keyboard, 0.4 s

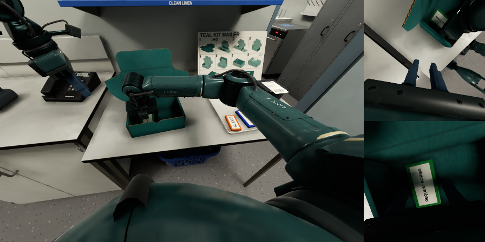R -156 391 386, -6 96 26, 97 0 24, 72. L -310 210 338, 16 98 13, 62 0 -79, 25. Base. Head -17 46. Camera 412, 0 72 69, 100 0 0

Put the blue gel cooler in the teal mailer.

R> d23 r68 w4
